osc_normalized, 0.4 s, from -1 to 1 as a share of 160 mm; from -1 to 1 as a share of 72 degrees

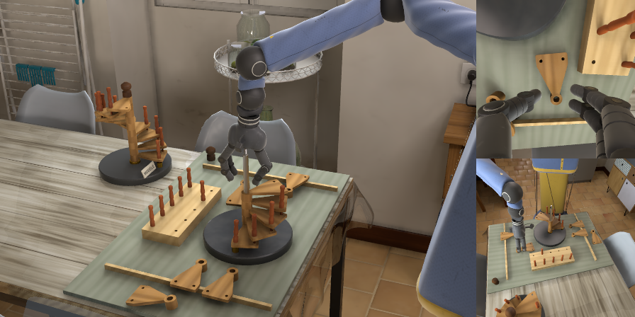R 841 -203 824, 14 -2 -99, 96 26 13, 51, tips 0 -38 176, 15 36 178, -15 36 178. Base. Camera -166 1087 1735, 55 -69 -46, -79 -61 -3

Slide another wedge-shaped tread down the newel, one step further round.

[0.027, 0.031, -0.033, -0.106, 0.000, -0.024, 0.33, 0.000, 0.000, 0.000, 0.000, 0.000, 0.000, 0.000, 0.000, 0.000, 0.000, -0.001, -0.001]
